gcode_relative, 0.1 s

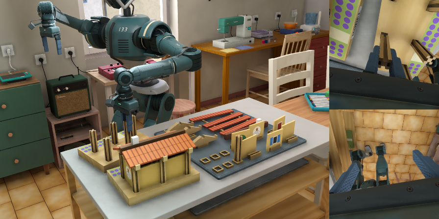R 350 -225 355, 0 0 -100, 0 -100 0, 110. L 450 404 141, 0 0 -100, -12 -99 0, 19. Base. Camera 1275 1344 718, -69 -62 -38, -65 76 -4

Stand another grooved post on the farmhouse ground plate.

T2 G91 G1 X0.2 Y0.0 Z-6.0 A0.0 B0.0 C0.0 S0.3
